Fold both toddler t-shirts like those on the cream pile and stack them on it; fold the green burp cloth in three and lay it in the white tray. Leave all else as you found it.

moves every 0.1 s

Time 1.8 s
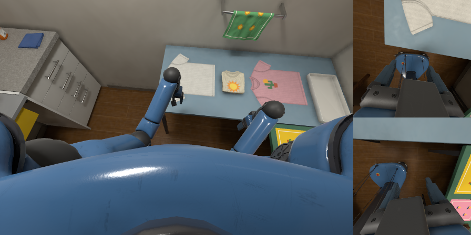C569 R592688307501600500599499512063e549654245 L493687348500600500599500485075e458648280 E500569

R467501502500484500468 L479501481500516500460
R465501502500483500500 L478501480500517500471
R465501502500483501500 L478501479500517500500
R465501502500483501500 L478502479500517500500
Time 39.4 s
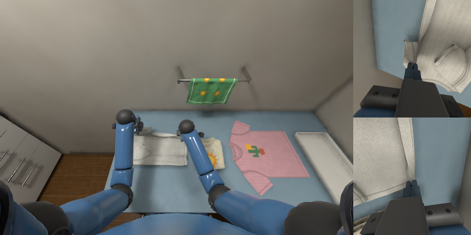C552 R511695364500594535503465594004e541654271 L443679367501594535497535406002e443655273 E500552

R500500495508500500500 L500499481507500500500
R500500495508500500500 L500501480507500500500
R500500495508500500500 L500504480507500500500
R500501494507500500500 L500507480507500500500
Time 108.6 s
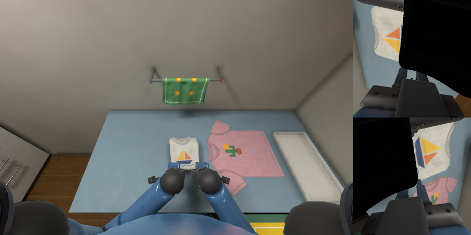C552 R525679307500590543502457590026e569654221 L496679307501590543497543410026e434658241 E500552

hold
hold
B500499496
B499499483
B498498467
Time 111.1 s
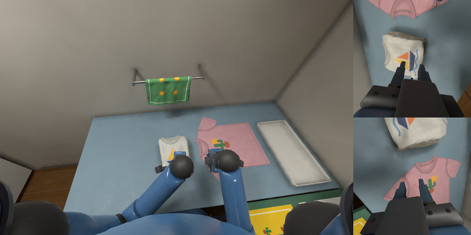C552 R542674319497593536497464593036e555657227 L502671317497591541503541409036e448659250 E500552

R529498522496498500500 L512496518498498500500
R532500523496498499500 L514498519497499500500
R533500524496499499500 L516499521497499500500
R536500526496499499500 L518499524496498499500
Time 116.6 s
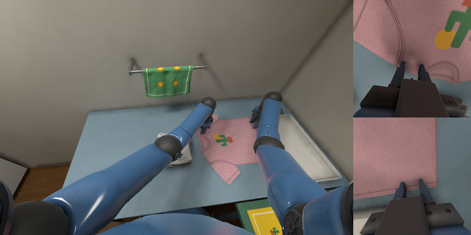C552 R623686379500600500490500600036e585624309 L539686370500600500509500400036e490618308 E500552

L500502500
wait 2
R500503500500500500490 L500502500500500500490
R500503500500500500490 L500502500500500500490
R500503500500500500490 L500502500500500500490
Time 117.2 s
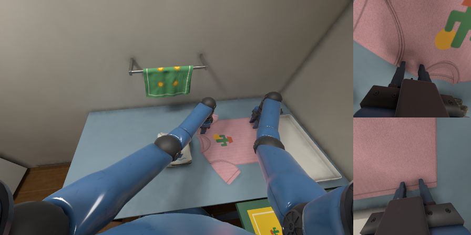C552 R623686379500600500490500600036e585624309 L539686371500600500509500400036e490618308 E500552

hold
R500503500500500501490 L500502500500500500490
R500503500500500501490 L500503500500500500490
R500503500500500500490 L500503500500500501490
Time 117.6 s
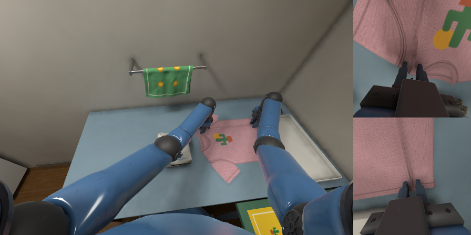C552 R623686379500600501490499600016e586624309 L539686371501600500509500400022e490618308 E500552

R500504500499500500490 L500502500500500501490
R500504500499500500492 L500502500500500500492
R500503500500500500494 L500503500499500500492
L500503500499500500492
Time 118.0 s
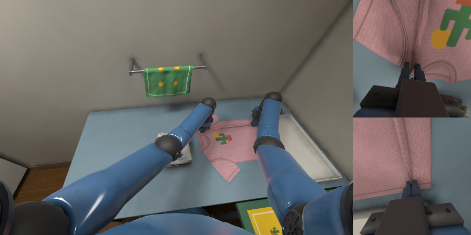C552 R623686379500600500490500600005e585624309 L539686371500600500509500400017e490618308 E500552

hold
R500504500
L499502500
R500504500500500500490
R500503500 L500503500500500501495
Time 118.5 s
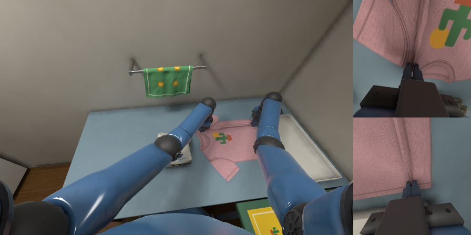C552 R623686379500600501490499600004e585624309 L539686371501600500509500400008e490618308 E500552

hold
R500504500 L500503500500500500500
hold
hold
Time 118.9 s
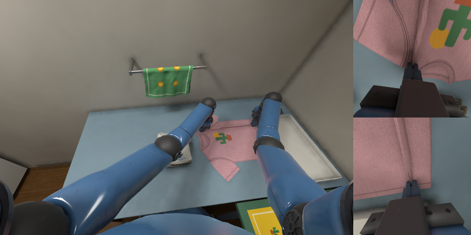C552 R623686379500600501490499600004e585624309 L539686371500600500509500400005e490618308 E500552

hold
hold
R500503500
hold
hold
R499504500
L500504500
hold
R500503500
R500504500
L500503500
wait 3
R500501500 L499500500
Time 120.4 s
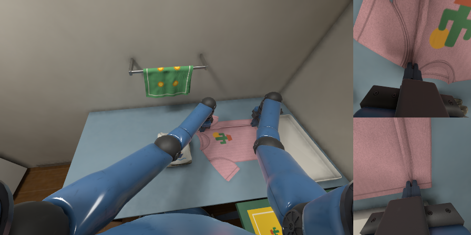C552 R623686379501600501490499600004e585624309 L539686371500600500509500400005e490618308 E500552

R500497499501500501500 L499497500502500501500
R500491499503500501500 L500491500503500501500
R500485498504500501500 L500485498504500501500
R501479497505500501500 L500479497506500501500
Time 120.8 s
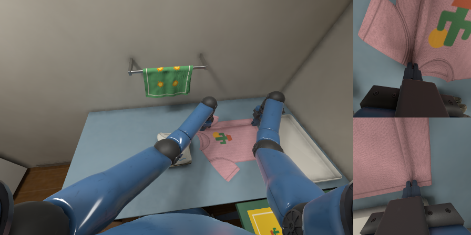C552 R623682378499600504490496599004e584627305 L538682370499600504510504401005e489622304 E500552

R501476497507500501500 L500477497507500501500
R501476497507500501500 L500476497507499501500
R500477497507499501500 L500476497507499501500
R500477497508499501500 L500477498509500501500
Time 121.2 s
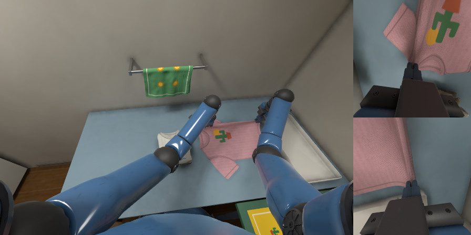C552 R623673377498599514490486599004e585632301 L538673369498599514510514401004e488627300 E500552

R500476498510500501500 L500476498511500501500
R501475498511500502500 L500476497511500502500
R501475497512500502500 L500475497512500502500
R501476497513500501500 L500475498513500501500
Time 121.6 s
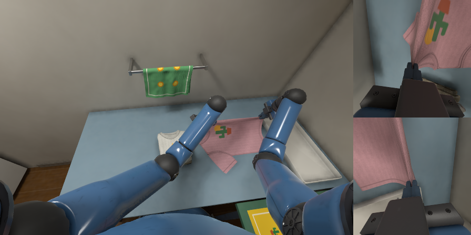C552 R623661376496595531490468594004e585636296 L539661368497595532510532406004e488631294 E500552

R500476498513500501500 L500476498512500502500
R500475498512500502500 L500476498512500502500
R500475498511500502500 L500475498512500502500
R500475498511500501500 L500475498511500501500
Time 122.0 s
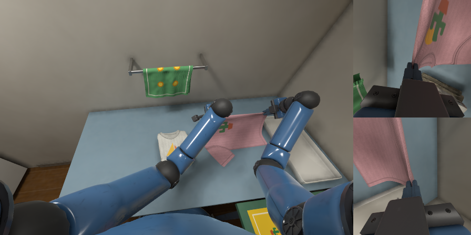C552 R623650375495587548491451587004e585639291 L539650367495587549509549413004e489634289 E500552

R500475498510500501500 L500475498510500501500
R500475498509500502500 L500475498509500501500
R500475498509500501500 L500476498509500501500
R500478499509500501500 L500478498508500501500
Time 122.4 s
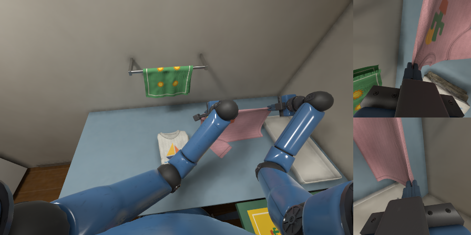C552 R624640374494580559492440580004e587640289 L539640366494580560508560420004e490635287 E500552

R500482499507500501500 L500482499507499501500
R501487499505500501500 L500487499505499501500
R501491500503500500500 L500491499504500501500
R500496500502500500500
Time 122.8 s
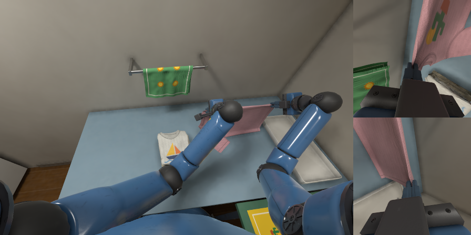C552 R624633374493574567492433574004e588640288 L539633365493573567508568427004e491635285 E500552

hold
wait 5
L499499500
hold
hold
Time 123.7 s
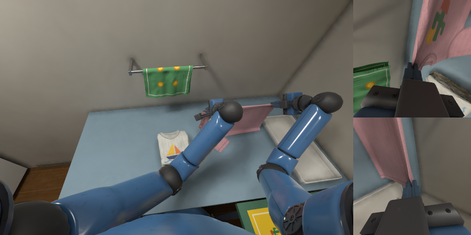C552 R624633374493574567493432573004e588640287 L539632365493573568508568427004e491635285 E500552

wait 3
R500499500
R500496500e500496500 L500496500e500496500
R500491500e500491500 L500491500e500491500
R500485499e500485500 L500485499e500486500
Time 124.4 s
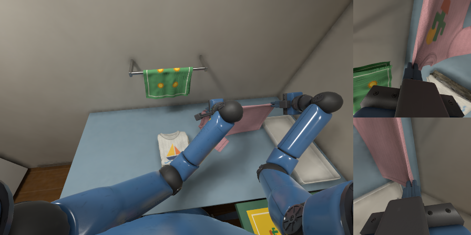C552 R624632374493574567493432573004e588641288 L539632365493573568508568427004e491636285 E500552

R500480499e500481500 L499481499e500482500
R500476499e501478501 L499476500e501479501
R499474500e501478502 L500474500e502478502
R500477500e501479501 L500477500e501479501
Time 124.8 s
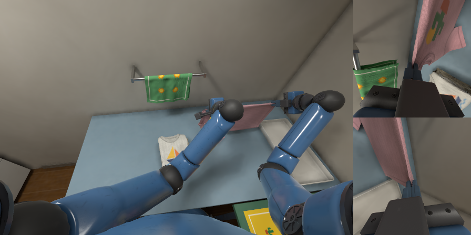C552 R624630374493574567493432573004e588640288 L539630366493573568507568427004e492636286 E500552

R500480500e500480500 L500480500e500480500
R500480500e500480500 L500480500e499480500
R500479500e500480500 L499479499e500480500
R500480500e500480500 L499480499e499481500
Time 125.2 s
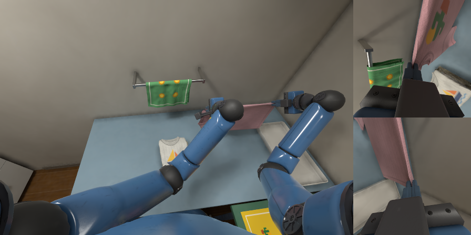C552 R624631374493574567493432573004e588640288 L538630365493573568507568427004e492636286 E500552

R500481499e500481500 L500480500e500480500
R500481499e499481499 L500481500e500480500
R500480500e500480500 L500480500e499480500
R500479500e500480500 L500480499e500480500
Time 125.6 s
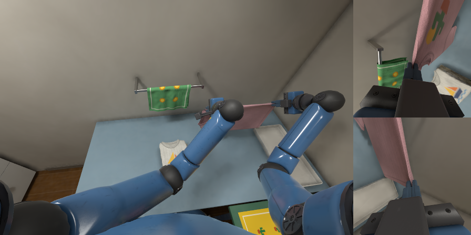C552 R624631374493574567493432573004e588640288 L539631366493573568508568427004e492636286 E500552

R499479500e500480500 L500479499e500480500
R499480500e500480500 L499480500e499480500
R500480500e500480500 L499480500e499480500
R500480499e500480500 L500480500e500480500
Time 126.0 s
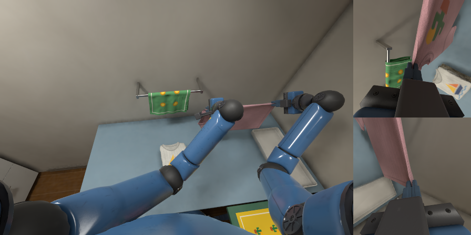C552 R624631374493574567493432573004e588640288 L539631366493573568508568427004e492636286 E500552

R500479499e500480500 L500479500e500480500
R500480500e500480500 L500480499e500480500
R500481500e499480499 L500481499e499481499
R500485500e498482498 L499485500e498482498
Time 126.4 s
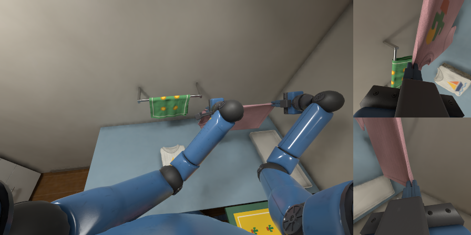C552 R624631374493574567492432573004e588640288 L539631365493573568508568427004e492636285 E500552

R500490499e498488498 L499490500e498488499
hold
hold
hold
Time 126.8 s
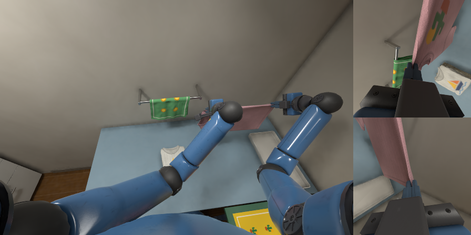C552 R624633374493574567493432573004e588640287 L539632366493573568508568427004e491635285 E500552

hold
hold
hold
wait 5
B500501500
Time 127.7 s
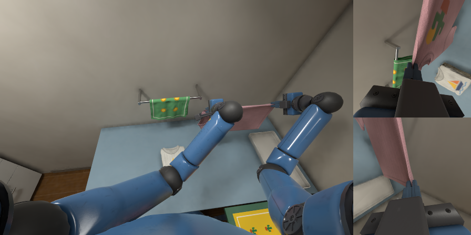C552 R624632374493574567493432573004e588640287 L539632365493573568508568427004e491635285 E500552

B499507503
R499499500 B497520508
B494533514
B492544518
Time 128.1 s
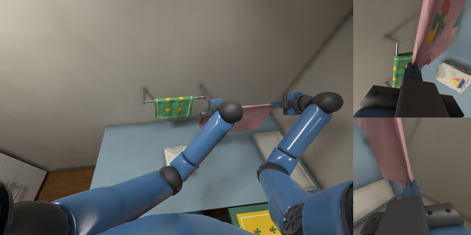C552 R622634374492574567493432573004e584640287 L537633365492573568507568427004e488635285 E500552

B491550520
B491552521
B492549520
B493541517
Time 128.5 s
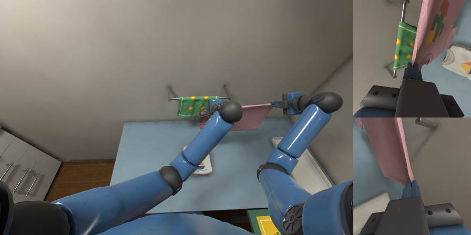C552 R624632374493574567492432573004e590640288 L539632366493573568508568427004e494635285 E500552

B494530513
B497516508
hold
hold
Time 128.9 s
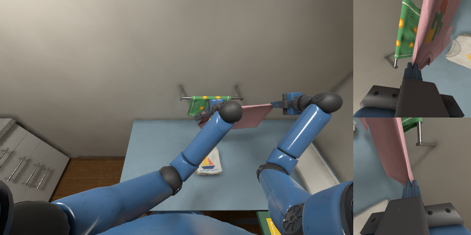C552 R624632374493574567492432573004e590640288 L539632366493573568508568427004e493635285 E500552

hold
hold
hold
hold
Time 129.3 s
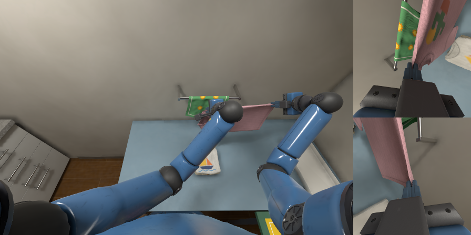C552 R623633374492574567493432573004e587640287 L538632365493573568507568427004e490635285 E500552

hold
hold
hold
hold
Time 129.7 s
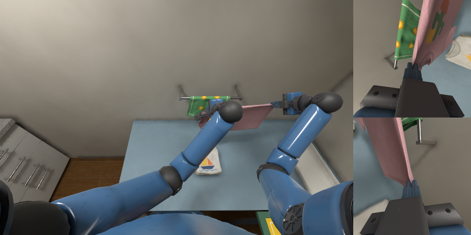C552 R624632374493574567493432573004e588640288 L539632366493573568508568427004e492635285 E500552

hold
hold
hold
hold
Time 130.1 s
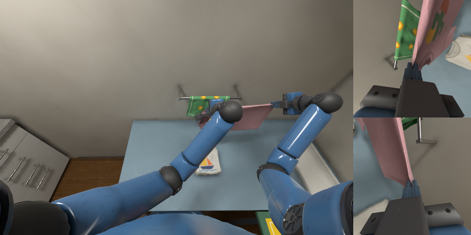C552 R624632374493574567493432573004e588640287 L539632365493573568507568427004e491635285 E500552

R496499500 L496499500
R493499500 L493499500
R488499500500501500500 L487499501500501500500
R482499500 L482499502
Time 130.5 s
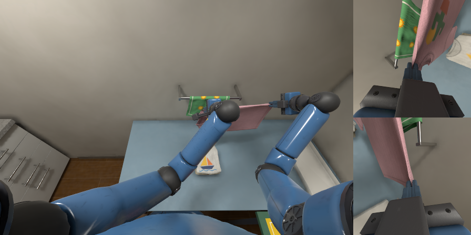C552 R620632374493574567493432573004e585641287 L535632366493573568507568427004e489637285 E500552

R476498500500501499500 L476498502500501499500
R472498499 L471498502
R471498499501501499500 L470498502500501499500
R471499500 L471499503
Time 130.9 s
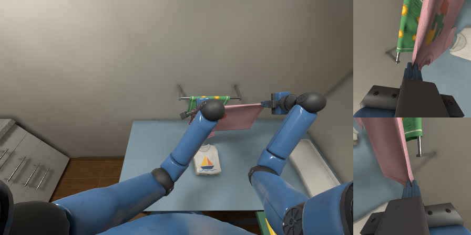C552 R609632374495573568493432573004e580644287 L524631367496573568507568427004e483641285 E500552

R472499500500502500500 L472499503501501500500
R472499500500502500500 L472499503501501500500
R472499500500501499500 L472499503500501500500
R471499500500501499500 L471499503500501500500
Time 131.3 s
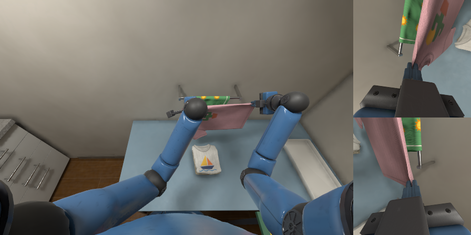C552 R596631374497573568495432573004e572646286 L511631369497573568506568427004e476644285 E500552

R471499500 L471499503500501499500
R472499500500501500500 L471499503500501499500
R472499500500501500500 L472499503500501500500
R472500500501501499500 L472500503500501500500
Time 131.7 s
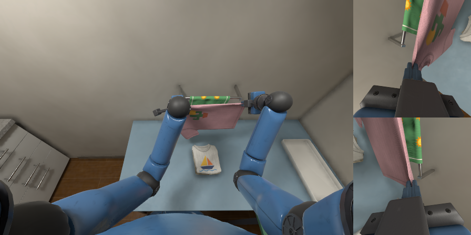C552 R584631375499574568496432573004e566648286 L499631370499573568505568427004e469647285 E500552

R472500501501501499500 L472499504500501499500
R471499500500501500500 L471499504500501499500
R471499500500501500500 L471500503500501500500
R471500500500501500500 L471500503501501501500
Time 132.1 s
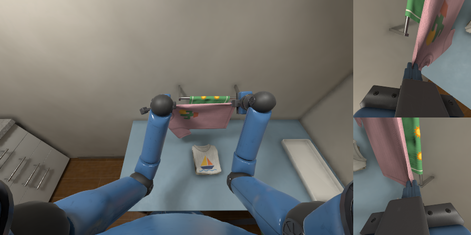C552 R571631375501573568496432573004e560649285 L486631372501573568504568427004e462648285 E500552

R471500501 L470500503
R470500501500501501500 L470500503500500501500
R469500501 L470500504
R469500501 L469500504500501501500
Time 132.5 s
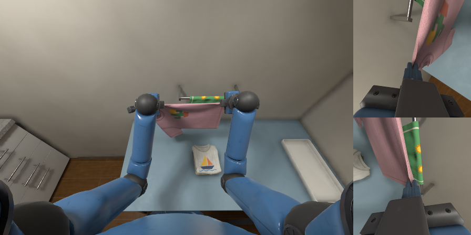C552 R558631376501573568498432573004e554650285 L473631374501573568503568427004e456649285 E500552

R470501501500500501500 L469500504
R470501501 L469501504
R470501502 L470501504
R470501502501501501500 L471501504500501501500
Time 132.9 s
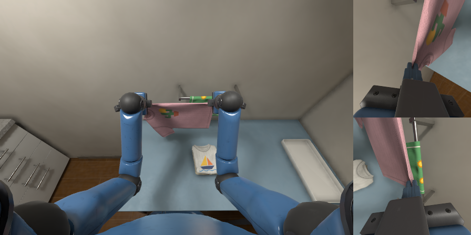C552 R544632377501573568498432573004e548650285 L459632376501573568502568427004e450650286 E500552

R471501502 L471501504
R472501502 L472502505
R473501503500500501500 L473502505501500501500
R475502503 L474502505
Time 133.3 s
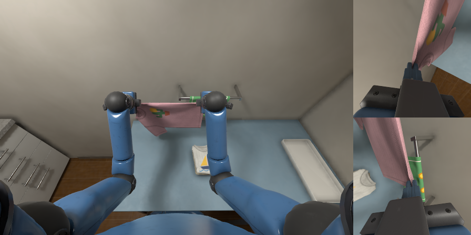C552 R532633378501573568500432573004e543649286 L447633379501573568500568427004e445650286 E500552

R476503503500501501500 L476502505500501501500
R477504503 L477503506
R478509505499500500500 L478509507499500500500
R481514508498500500500 L480514508498500500500
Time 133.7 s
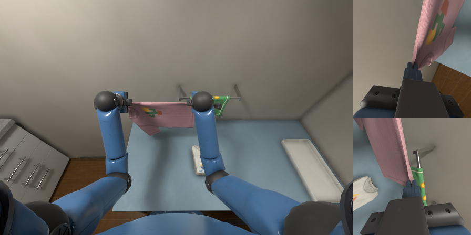C552 R521635380501574568501432574004e538648286 L436635382501574568499568426004e440650287 E500552

R484516508498500500500 L484516508
R487515507 L487516507499500500500
R492512505 L492512505
R495508503499500500500 L495507503499499500500
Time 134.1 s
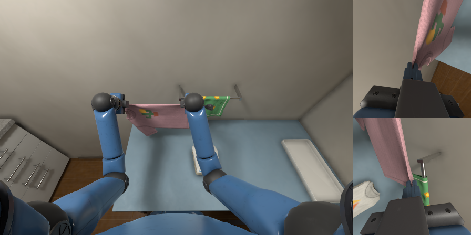C552 R516642383501575566501434575004e537648286 L430642385502575566499566425004e438650286 E500552

L498503501
L499500500
hold
R500500500
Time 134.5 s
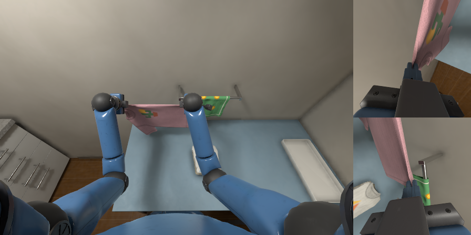C552 R515643384501576565501435576004e536648286 L429643386501576566499566424004e438650286 E500552

hold
hold
hold
hold
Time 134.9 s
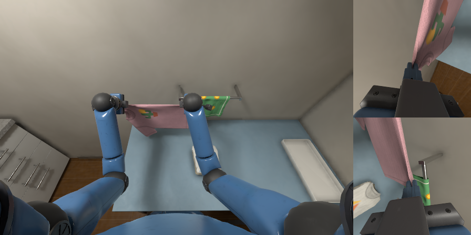C552 R515643384501576565501435576004e536648286 L430643385501576566499566424004e438650286 E500552

hold
hold
hold
hold
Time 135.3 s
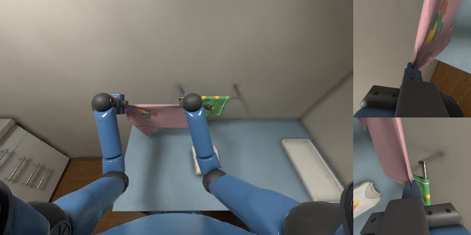C552 R515643384501576565501435576004e536648286 L430643385501576566499566424004e438650286 E500552

hold
hold
hold
hold
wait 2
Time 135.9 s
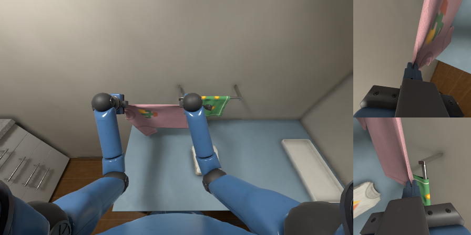C552 R515643384501576565501435576004e536648286 L430643385501576566499566424004e438650286 E500552

R500502502 L500502501
R500505504 L500506503
R500509505 L500510505500501500500
R500513506 L500513506
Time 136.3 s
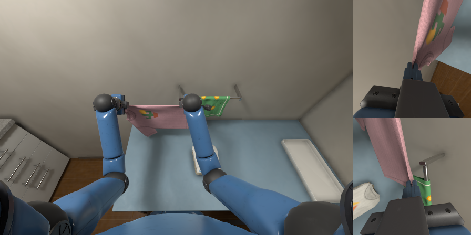C552 R515645386501576565501435576004e536648286 L430645387501576565499565424004e438650286 E500552

R500517506499500500500 L500517505499500500500
R500519503 L500519503
R500520499 L500520499
R500520494 L500520494500500501500
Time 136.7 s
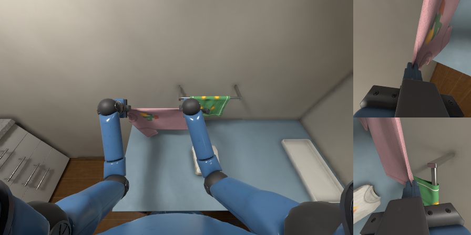C552 R515655387501576564501436576004e537649284 L430655388501576564499564424004e438651283 E500552

R500520489 L500519490
R500519487 L500518487500500500500
R500518486 L500518486
R500517486 L500518486
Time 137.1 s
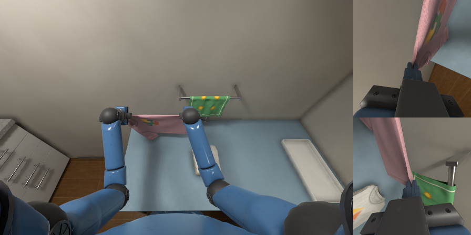C552 R514663381501576565501435576004e539652277 L430663383501577564498564423004e439654275 E500552

R500517486499500500500 L500517486
R500516486 L500516486499500501500
R500516485 L500516485
R501516484 L500516484
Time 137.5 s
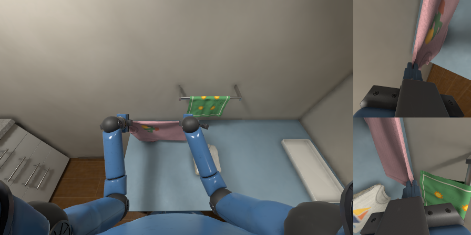C552 R514670376501577564501436577004e542655270 L429670377500577564498564423004e440657267 E500552

R500515483499500500500 L500515483499500500500
R500514483 L500514483
R500515483 L499514483
R500515482499500500500 L499515482499499501500
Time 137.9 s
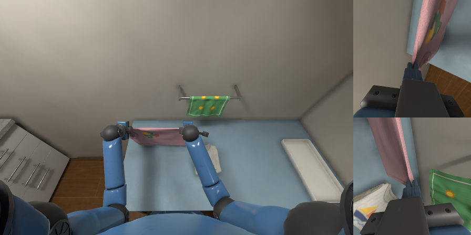C552 R514678367501578563501437578004e544657262 L429678368500578563498563422004e442658258 E500552

R500514482 L500515482
R500514482 L501514482
R500515482 L500514482
R500515483499500500500 L500515483499500501500
